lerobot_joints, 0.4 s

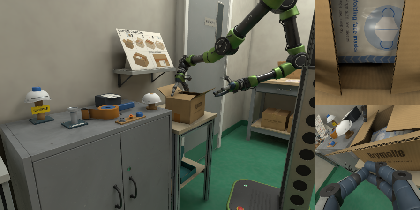R joints -20 -27 97 108 -53 11, 384 14 189, 75 54 -38, 34 -81 -49, 0, tips 0 -5 145, 12 4 147, -12 4 147. L joints -25 40 41 -37 -93 -71, 635 35 165, 0 -1 -100, 14 99 -1, 126, tips 0 98 130, 12 -99 131, -12 -98 131. Torso joints 785. Base. Camera 92 1275 436, 49 -83 -25, -86 -51 -1
{"right_j1.pos": -19.5, "right_j2.pos": -27.1, "right_j3.pos": 96.5, "right_j4.pos": 108.0, "right_j5.pos": -53.2, "right_j6.pos": 11.1, "right_grip.pos": 0, "right_thumb_x.pos": 0.0, "right_thumb_y.pos": -5.2, "right_thumb_z.pos": 145.3, "right_index_x.pos": 11.5, "right_index_y.pos": 3.7, "right_index_z.pos": 146.6, "right_middle_x.pos": -11.5, "right_middle_y.pos": 4.2, "right_middle_z.pos": 147.0, "left_j1.pos": -24.9, "left_j2.pos": 39.7, "left_j3.pos": 40.9, "left_j4.pos": -37.5, "left_j5.pos": -93.0, "left_j6.pos": -71.1, "left_grip.pos": 100, "left_thumb_x.pos": 0.0, "left_thumb_y.pos": 98.2, "left_thumb_z.pos": 130.1, "left_index_x.pos": 11.5, "left_index_y.pos": -99.4, "left_index_z.pos": 130.5, "left_middle_x.pos": -11.5, "left_middle_y.pos": -98.1, "left_middle_z.pos": 131.3, "t1.pos": 784.6, "forward.pos": 0.0, "left.pos": 0.0, "turn_left.pos": 0.0}

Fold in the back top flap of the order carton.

{"right_j1.pos": -19.2, "right_j2.pos": -26.2, "right_j3.pos": 95.0, "right_j4.pos": 107.0, "right_j5.pos": -54.5, "right_j6.pos": 9.4, "right_grip.pos": 0, "right_thumb_x.pos": 0.0, "right_thumb_y.pos": -3.5, "right_thumb_z.pos": 145.2, "right_index_x.pos": 11.5, "right_index_y.pos": 2.7, "right_index_z.pos": 146.1, "right_middle_x.pos": -11.5, "right_middle_y.pos": 2.7, "right_middle_z.pos": 146.3, "left_j1.pos": -24.8, "left_j2.pos": 40.1, "left_j3.pos": 38.8, "left_j4.pos": -37.2, "left_j5.pos": -91.7, "left_j6.pos": -70.2, "left_grip.pos": 100, "left_thumb_x.pos": 0.0, "left_thumb_y.pos": 88.7, "left_thumb_z.pos": 136.4, "left_index_x.pos": 11.5, "left_index_y.pos": -89.4, "left_index_z.pos": 136.5, "left_middle_x.pos": -11.5, "left_middle_y.pos": -89.5, "left_middle_z.pos": 137.1, "t1.pos": 784.0, "forward.pos": 0.1, "left.pos": 0.1, "turn_left.pos": 0.0}
